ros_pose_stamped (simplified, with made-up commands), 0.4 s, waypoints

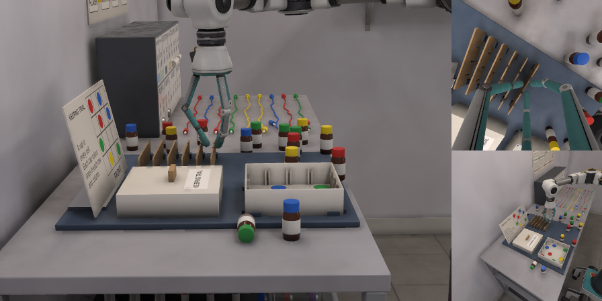R 576 -47 61, 0 0 -100, -100 -7 0, 19, tips 0 -15 200, 14 8 200, -14 8 200. Base. Camera 412 1347 403, 10 -96 -25, -100 -9 -2
pose: {position: {x: 0.5764, y: -0.0472, z: 0.0613}, orientation: {x: 0.730, y: -0.683, z: -0.001, w: 0.000}}
gripper: {position: 0.0186}
thumb: {thumb_x: 0.0000, thumb_y: -0.0155, thumb_z: 0.1998}
index: {index_x: 0.0138, index_y: 0.0076, index_z: 0.1996}
middle: {middle_x: -0.0138, middle_y: 0.0076, middle_z: 0.1996}
base: {forward: 0.0000, left: 0.0000, turn_left: 0.000}

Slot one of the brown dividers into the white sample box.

pose: {position: {x: 0.5764, y: -0.0474, z: 0.0492}, orientation: {x: 0.730, y: -0.683, z: -0.001, w: 0.000}}
gripper: {position: 0.0183}
thumb: {thumb_x: 0.0000, thumb_y: -0.0144, thumb_z: 0.1994}
index: {index_x: 0.0141, index_y: 0.0079, index_z: 0.1989}
middle: {middle_x: -0.0141, middle_y: 0.0079, middle_z: 0.1989}
